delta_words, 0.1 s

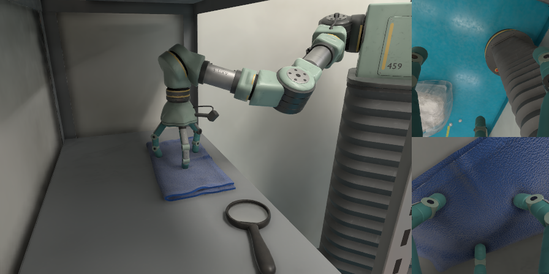R -70 308 707, -1 100 0, -67 0 -74, 100, tips 0 -58 146, 49 28 146, -50 29 146. L 564 124 475, 0 100 0, -90 0 44, 142, tips 0 82 147, 71 -41 147, -71 -41 147. Camera 1275, 0 34 94, 100 0 0

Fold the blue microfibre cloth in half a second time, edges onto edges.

R down 2 near 1 tipaway 0 open 1t500501501i502502500m500501500 L right 0
